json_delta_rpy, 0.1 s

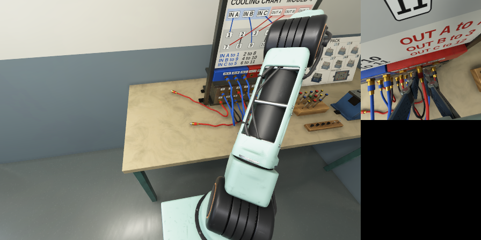R 609 -424 228, 42 0 -91, 0 -100 0, 15. Base. Head -9 50. Camera -4 123 689, 63 -10 -77, -16 -99 0

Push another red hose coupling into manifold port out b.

{"arm": {"position": {"x": -0.8, "y": 0.3, "z": 0.0}, "grip": 0.18}}
